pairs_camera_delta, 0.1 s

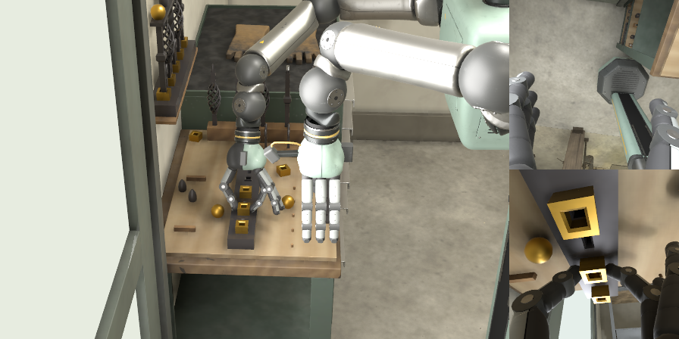R -24 82 1982, -5 99 16, 99 7 -13, 23, tips 0 -22 144, 23 85 143, 0 19 146, -23 78 145. L 113 70 1495, 1 85 52, 3 -52 85, 126, tips 0 76 145, 23 -74 147, 0 -74 147, -23 -74 147. Base. Camera 2025, -1 -85 -52

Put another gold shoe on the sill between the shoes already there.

R: position x=+0 y=+0 z=+0 grip=+1 thumb thumb_x=+0 thumb_y=+0 thumb_z=+0 index index_x=+0 index_y=-1 index_z=+1 middle middle_x=+0 middle_y=+1 middle_z=+0 ring ring_x=+0 ring_y=+0 ring_z=+0 | L: position x=+0 y=+0 z=+0
